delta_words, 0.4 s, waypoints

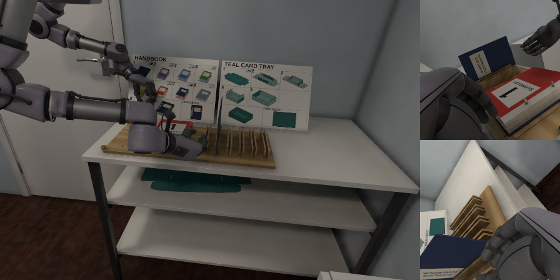R -22 376 715, 21 11 97, 80 55 -23, 17, tips 15 31 125, 22 63 125, 5 63 125, -12 63 122, -32 64 109. L -259 386 1016, 20 90 -39, -90 33 28, 30, tips 15 -24 125, 22 -69 126, 5 -69 125, -11 -40 66, -27 -38 60. Base. Camera 491, 2 48 88, 100 -5 0

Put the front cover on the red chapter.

R right 52 up 28 near 2 tipnear 1 ccw 3 tipright 27 close 1t500500500i500499500m500500500r500500500l500500500 L right 0t500500500i500500500m500500500r500500500l500500500 B500500500
